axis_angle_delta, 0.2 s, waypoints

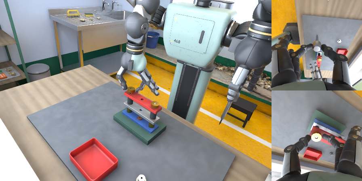R 520 -42 168, 0 0 -100, -41 91 0, 31, tips 0 -26 145, 23 96 135, 0 23 147, -23 101 130. L 514 290 295, 0 -1 -100, 99 -10 1, 20, tips 0 20 145, 23 -78 145, 0 -17 146, -23 -78 145. Base. Camera 997 300 532, -70 -47 -54, -60 80 8

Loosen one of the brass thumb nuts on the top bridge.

right position: 0.0 0.0 -0.1; rotation: -0.01 0.00 -1.00 27.9; gripper: 3.2; thumb: 0.0 0.0 0.0; index: 0.0 0.4 -0.4; middle: 0.0 0.0 0.0; ring: 0.0 0.2 -0.1
left position: 0.0 0.0 0.1; rotation: 0.99 0.13 0.10 0.1; gripper: 0.5; thumb: 0.0 -1.3 -0.5; index: 0.0 -0.1 0.0; middle: 0.0 1.8 -0.8; ring: 0.0 -0.1 0.0
base: 0.0 0.0 0.0
